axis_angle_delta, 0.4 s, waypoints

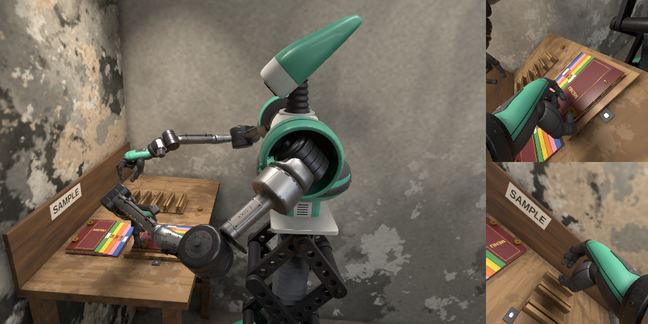R 606 -181 998, 33 6 -94, 93 17 34, 21, tips 15 29 125, 24 65 125, 6 65 125, -10 40 66, -21 39 60. L 453 79 908, 0 0 -100, 21 98 0, 18, tips 18 -24 106, 17 -70 108, 6 -45 69, -10 -40 61, -21 -40 56. Base. Camera 144 908 1500, 2 -94 -35, -100 -4 6

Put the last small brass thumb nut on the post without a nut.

right position: 0.0 0.0 0.0; gripper: 2.1; thumb: 0.0 0.0 0.0; index: 0.0 0.0 0.0; middle: 0.0 0.0 0.0; ring: 0.0 0.0 0.0; little: 0.0 0.0 0.0
left position: -3.8 -9.1 3.1; rotation: 0.01 0.00 1.00 25.4; gripper: 1.8; thumb: -0.1 0.0 0.0; index: 0.0 0.0 0.0; middle: 0.0 0.1 0.5; ring: 0.0 0.0 0.4; little: 0.0 0.0 0.3
base: 0.0 0.0 0.0
